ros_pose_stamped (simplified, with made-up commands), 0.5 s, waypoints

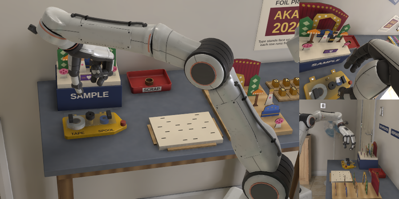R 668 -30 170, 0 -1 -100, -11 -99 1, 54, tips 21 28 177, 34 104 178, 9 105 178, -14 58 91, -31 56 83. Camera -136 987 1025, 41 -71 -58, -85 -52 4
pose: {position: {x: 0.6677, y: -0.0297, z: 0.1696}, orientation: {x: 0.999, y: -0.053, z: 0.002, w: 0.003}}
gripper: {position: 0.0544}
thumb: {thumb_x: 0.0206, thumb_y: 0.0284, thumb_z: 0.1766}
index: {index_x: 0.0342, index_y: 0.1036, index_z: 0.1782}
middle: {middle_x: 0.0087, middle_y: 0.1046, middle_z: 0.1784}
ring: {ring_x: -0.0140, ring_y: 0.0577, ring_z: 0.0907}
little: {little_x: -0.0307, little_y: 0.0557, little_z: 0.0833}

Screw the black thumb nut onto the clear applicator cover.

pose: {position: {x: 0.6675, y: -0.0302, z: 0.1756}, orientation: {x: 0.999, y: -0.052, z: 0.001, w: 0.003}}
gripper: {position: 0.0542}
thumb: {thumb_x: 0.0203, thumb_y: 0.0288, thumb_z: 0.1768}
index: {index_x: 0.0342, index_y: 0.1038, index_z: 0.1782}
middle: {middle_x: 0.0087, middle_y: 0.1050, middle_z: 0.1785}
ring: {ring_x: -0.0140, ring_y: 0.0577, ring_z: 0.0937}
little: {little_x: -0.0302, little_y: 0.0557, little_z: 0.0841}
